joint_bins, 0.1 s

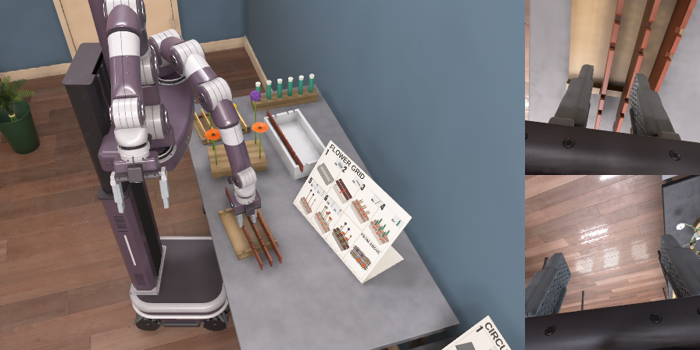R joints 82 -13 6 126 0 40 0, 102 -500 574, 5 -35 -94, 99 14 0, 94. L joints -54 75 21 60 -1 25 -13, 326 -183 110, 0 0 -100, 93 38 1, 40. Torso joints 887. Base. Camera 385 -1234 1442, 0 69 -72, 100 0 0

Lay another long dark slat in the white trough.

128 128 128 128 128 128 128 255 128 128 128 128 128 128 128 107 128 128 128 128
